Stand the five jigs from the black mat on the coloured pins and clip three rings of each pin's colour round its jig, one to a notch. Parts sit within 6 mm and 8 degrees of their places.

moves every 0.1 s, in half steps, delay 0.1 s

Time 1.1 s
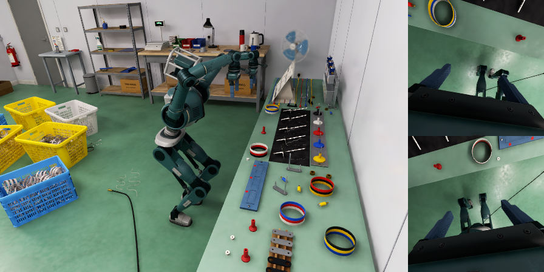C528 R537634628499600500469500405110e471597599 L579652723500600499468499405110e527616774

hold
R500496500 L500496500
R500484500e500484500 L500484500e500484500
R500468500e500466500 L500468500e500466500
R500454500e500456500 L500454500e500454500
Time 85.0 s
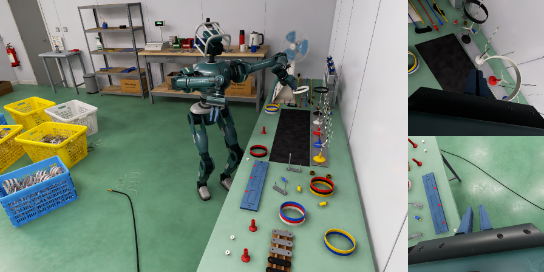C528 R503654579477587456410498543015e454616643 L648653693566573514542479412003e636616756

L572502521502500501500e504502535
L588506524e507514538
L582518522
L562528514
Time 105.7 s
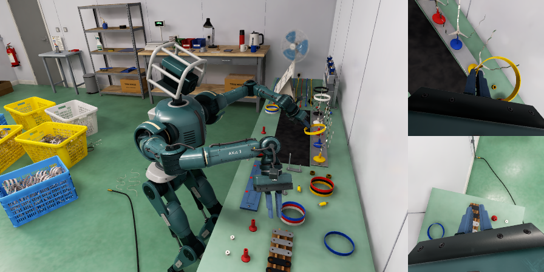C528 R547654401503587450400498490015e471616430 L634666576567573513539480410004e563628636

L549498493
L547498498
L540500512
L535500520
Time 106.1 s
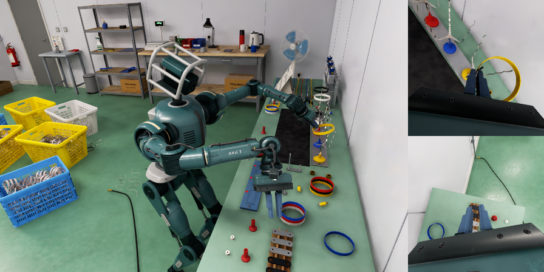C528 R547654401503587450401498490015e471616430 L644666575567573513539480410004e566626630

L534500516
L536500505500500500500
L532500496503500505500
L527498494507500514500
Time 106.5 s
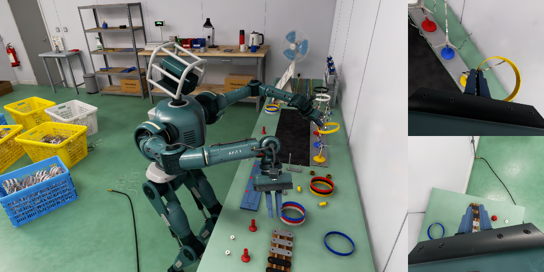C528 R547654401503587450401498490015e471616430 L651666578567573513540480410004e567626628

L515498498510500522500
L507498498515500529500
L500500500515502529500
L495500503513504525500
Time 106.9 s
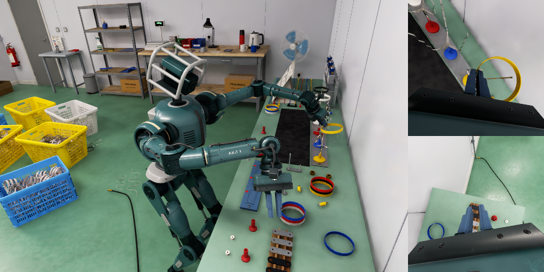C528 R547654401503587450401498490015e471616430 L654666578555582518542492409004e571624620

L491500513508508515500
L487500521503512508500
L485500527500514503500
L485502527500514500500
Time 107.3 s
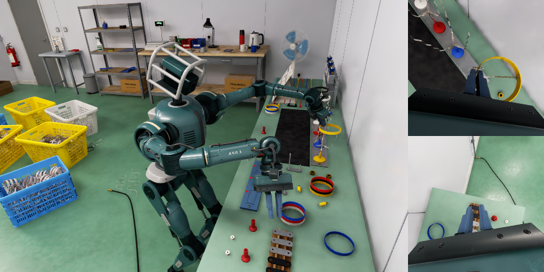C528 R547654401503587450400498490015e471616430 L653666580546587521537503407004e572623617

L490506520500514500500
L494510513502512501500
L498510506
L500508503500504500500
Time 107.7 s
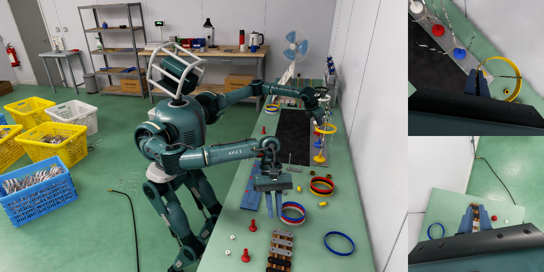C528 R547654401503587450400498490015e471616430 L651667584547587517528503404004e569625624

hold
L500502500
hold
hold
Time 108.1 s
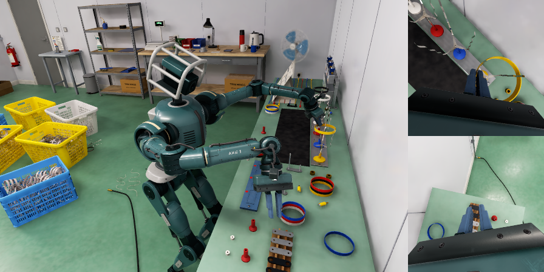C528 R547654401503587450401498490015e471616430 L651668584547587516526503403004e569625625

L500500500500500500511
hold
hold
hold
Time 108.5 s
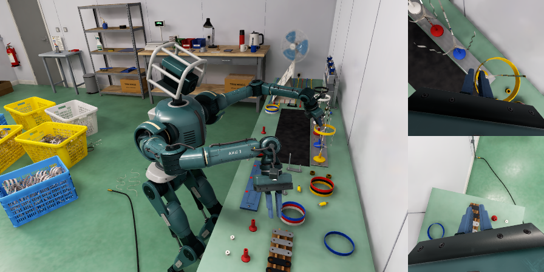C528 R547654401503587450401498490015e471616430 L651668584547587516526503403015e569625625

L500498500
L500484500e498488499
L500468500
L500446500
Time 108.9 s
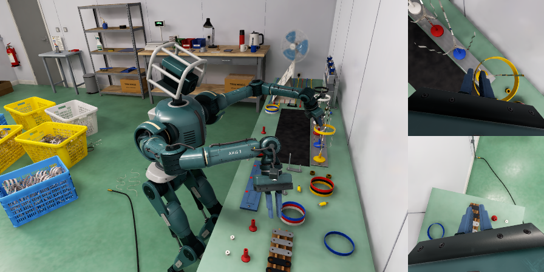C528 R547654401503587450401498490015e471616430 L651667584547587516526503403015e569625625

L500432500
L500436500
L500456500
L503478500
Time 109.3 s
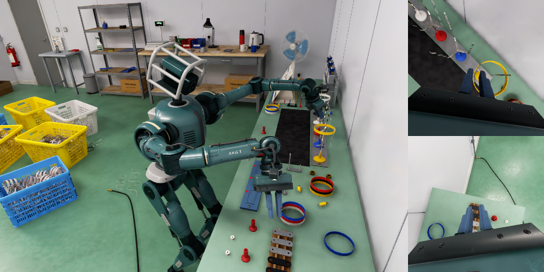C528 R547654401503587450400498490015e471616430 L650654584547587515526503403015e569621624

hold
L500500500
hold
B500499499
B502496491
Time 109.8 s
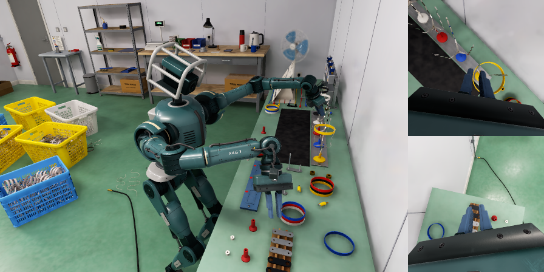C528 R547654401503587450401498490015e471616430 L651652584547587516526503403015e569620623

B504491476
B507485459
B509479445
B511475435
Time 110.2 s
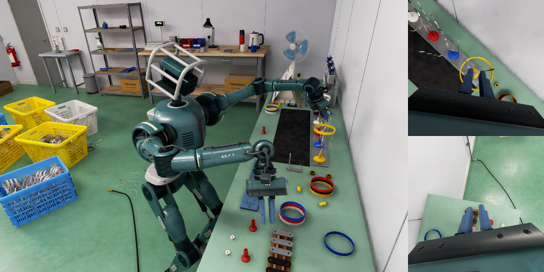C528 R537654392500587450400498496015e463616426 L652652569548587512520503402015e572620612

B511473431
B511473431
B510475436
B509479445
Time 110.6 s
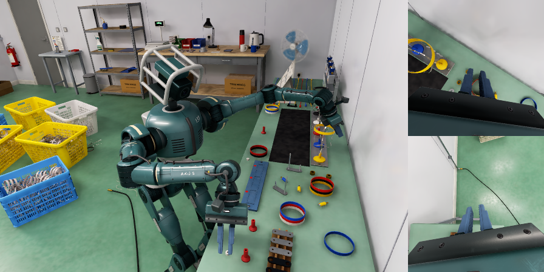C528 R502654368490587451401498516015e436616416 L649652519550587503500503400015e579620577

B507484458
B505490475
hold
hold
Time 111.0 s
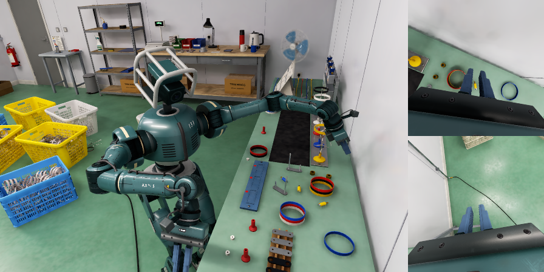C528 R477654356485587453404498528015e417616412 L642652488550587497488504401015e580620554

hold
hold
hold
hold
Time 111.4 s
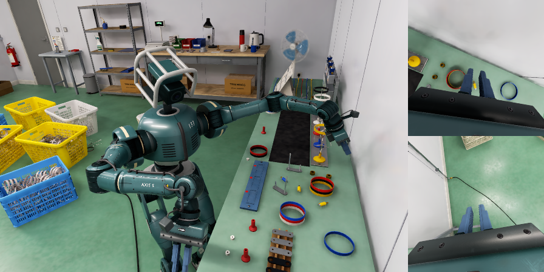C528 R477654356484587453404498528015e417616412 L642652488550587497488503401015e580620554

hold
L495516485500504500507
L488534468500508500500
L480556447499514502500
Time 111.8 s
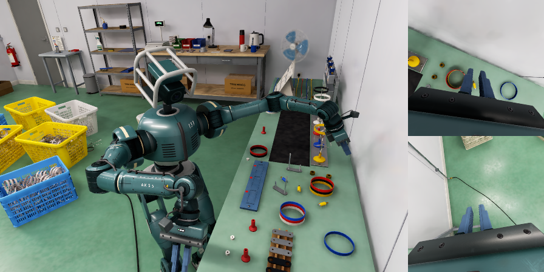C528 R477654356484587453404498528015e417616412 L641653486550587496487503401015e580620554

L474572432499520502500
L470580425499522502500
L469580423497522500500
L469580423497522500500e500518457
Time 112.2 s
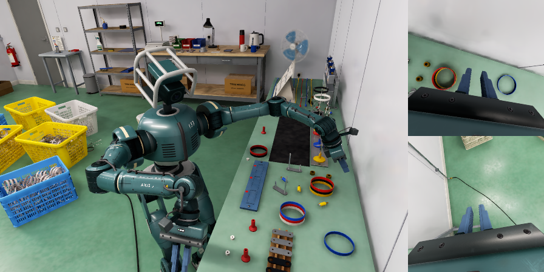C528 R477654356484587453404498528015e417616412 L636666473548587490474503403022e581624548

L468582424497522500500
L470578425497520500500
L470580425499522502500
L471580424499522502500
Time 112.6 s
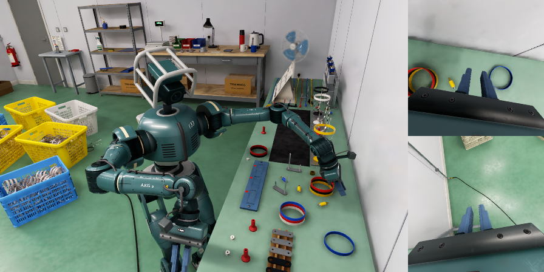C528 R477654356484587453404498528015e417616412 L630683457546587481460501408022e581629538

L471576427497520500500
L475562441497518500500
L482542460498512499500
L492522479500506500500
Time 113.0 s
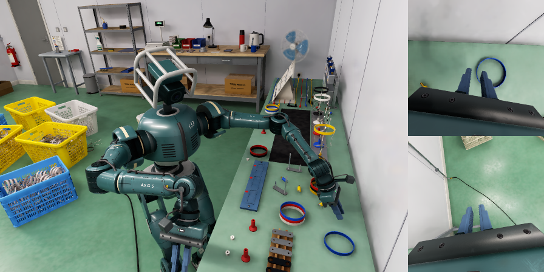C528 R477654356484587453404498528015e417616412 L624698443542587474447500415022e579637527

L497508492
hold
L500500500
hold
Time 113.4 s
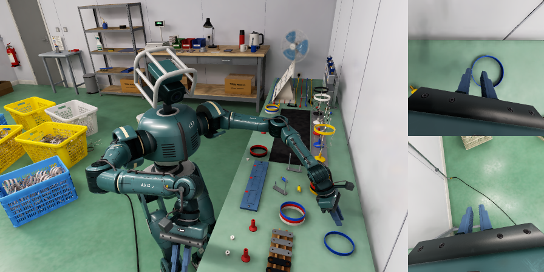C528 R477654356484587453404498528015e417616412 L623701440542587473445500416022e578638524

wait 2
L504512501
L510528501e497508492
L515546498e492516485
L518552497
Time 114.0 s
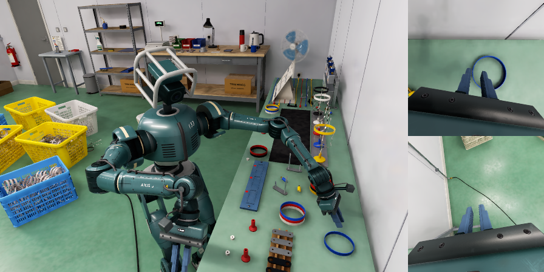C528 R477654356484587453404498528015e417616412 L625705440542587473445500416022e577639524

L515552498
L514544496
L508530497
L505520497
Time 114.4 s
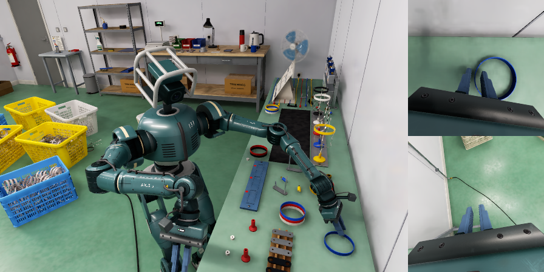C528 R477654356484587453404498528015e417616412 L628715439542587473445500416022e575645519

L501510498
hold
L502500501
L502500501500500500478
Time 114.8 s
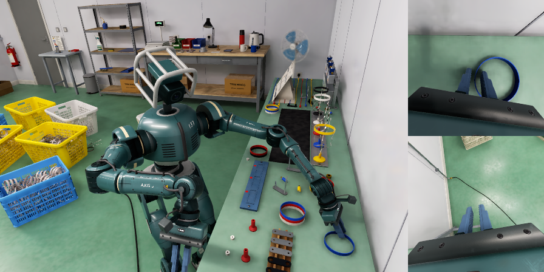C528 R477654356484587453404498528015e417616412 L628717439542587473445500416022e575647518

hold
hold
hold
hold
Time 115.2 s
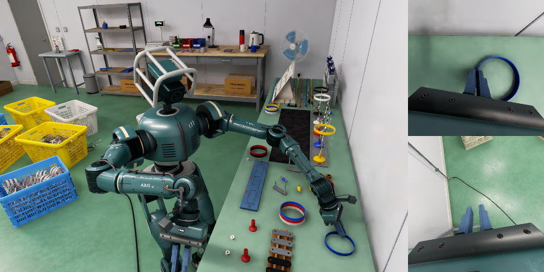C528 R477654356484587453404498528015e417616412 L628717439542587473445500416005e575647518

hold
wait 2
L500486500
L500470503
L495448514497494497500
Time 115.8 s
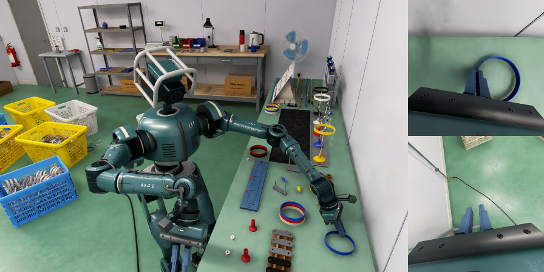C528 R477654356484587453404498528015e417616412 L628715439542587473445500416004e575646518

L488434529495486496500
L481426549494476495500e525446565
L476424564493470496500
L474424575491466495500
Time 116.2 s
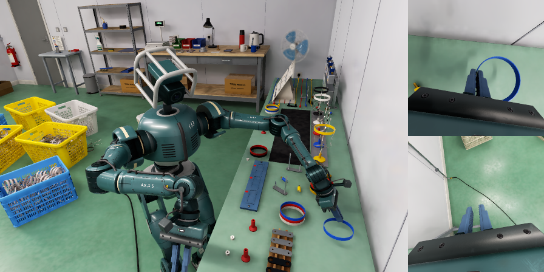C528 R477654356484587453404498528015e417617412 L625702446548584475455499410004e579638528

L471422578490464494500
L471422578490464494500
L470420580490464494500
L470422580490462494500
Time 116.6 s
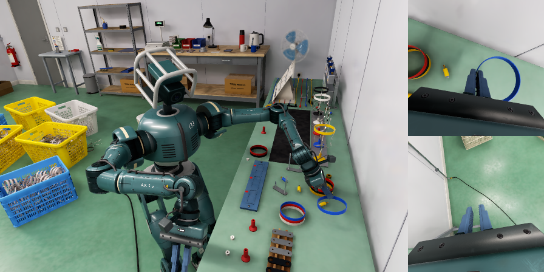C528 R477654356484587453404498528015e417617412 L620687460556581480476493403004e582631545

L470422580490462494500e497480558
L471422581491462495500e495480551
L471422581491462495500e493484550
L470422580490462494500e492486546
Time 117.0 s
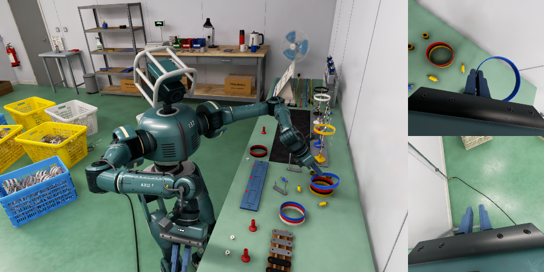C528 R477654356484587453404498528015e417616412 L613669479564576491505485401004e581627557

L471424578490464494500
L475438565493470496500
L483458546497478497500
L492478525498488499500
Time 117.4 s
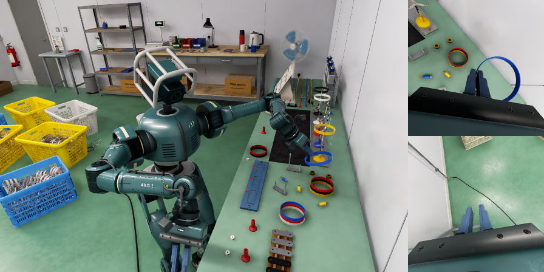C528 R476654356484587453404498528015e417616412 L607655494568574501526477406004e579625566

hold
hold
hold
hold
B498502501
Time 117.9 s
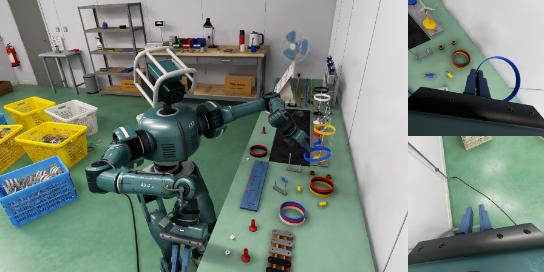C528 R477654356484587453404498528015e417616412 L606653496568573503529477407004e579625568

B494506502
B488511503
B483516504
B479520505
